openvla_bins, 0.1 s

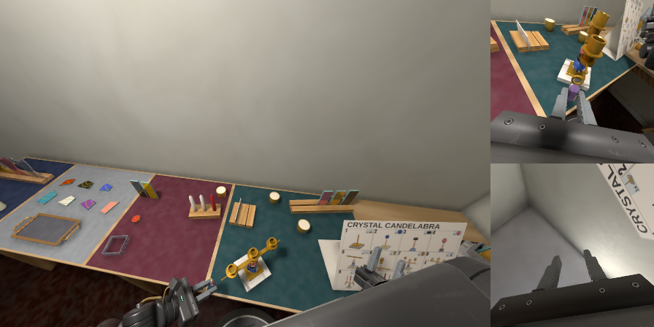R 396 261 452, 14 -98 -17, -40 -21 89, 43. L -118 422 562, 73 4 69, 59 48 -65, 18. Base. Camera 1618, 0 -73 -68

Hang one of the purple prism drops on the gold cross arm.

138 133 130 124 121 141 100 133 129 130 131 130 133 32 128 128 128
